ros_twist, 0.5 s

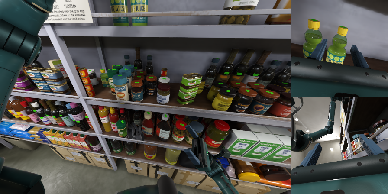R 364 -115 1083, 12 65 75, 98 -18 -1, 100. L 609 153 1627, 100 -1 -1, -1 -100 1, 62. Base. Head 10 35. Camera 116 15 1440, 81 14 -57, 17 -98 0

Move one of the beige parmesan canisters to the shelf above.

right_twist: {linear: {x: 0.000, y: 0.000, z: 0.000}, angular: {x: 0.00, y: 0.00, z: 0.00}}
right_gripper: {position: 0.100}
left_twist: {linear: {x: -0.192, y: 0.030, z: -0.124}, angular: {x: 0.02, y: 0.09, z: 0.00}}
left_gripper: {position: 0.070}
cmd_vel: {linear: {x: 0.000, y: 0.000}, angular: {z: 0.000}}
head: {pan: 0.00, tilt: 0.00}
